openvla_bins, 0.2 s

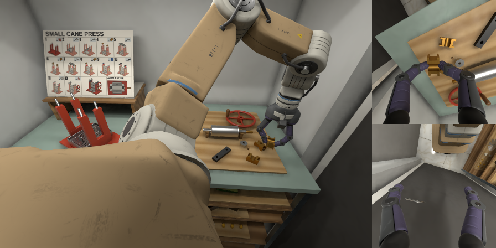R 348 291 -93, 0 81 59, -17 -58 79, 126, tips 0 -74 146, 0 74 147. L 296 61 568, 0 80 59, -90 -26 34, 17, tips 0 16 145, 0 -17 146. Base. Head 80 36. Camera 479, 0 -81 -59

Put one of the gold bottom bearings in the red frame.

129 129 127 128 128 128 255 128 128 128 128 128 128 128 128 127 128 128 128 4 128 128 128 128 128 128 127 130 132 128 128
